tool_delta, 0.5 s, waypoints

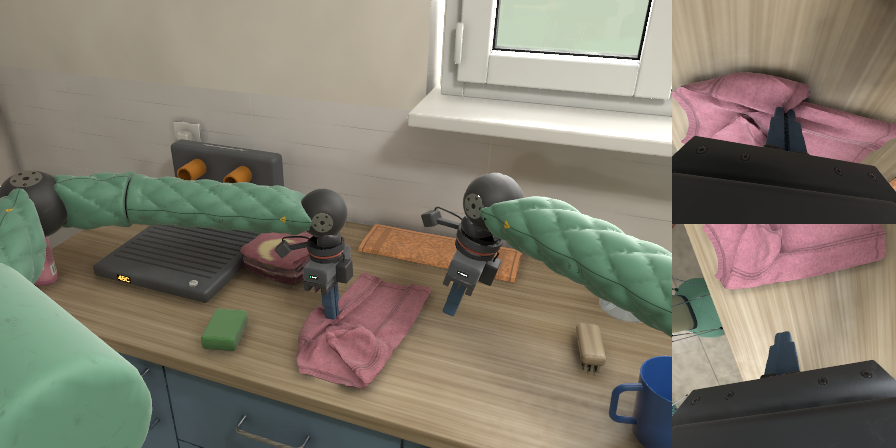R 180 612 847, -22 97 10, 41 0 91, 0. L -23 713 979, 5 100 -5, 43 2 90, 3. Camera 744, -1 47 88, 100 2 0

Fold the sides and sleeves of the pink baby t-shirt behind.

R500499500500500500501 L485490475498500520497
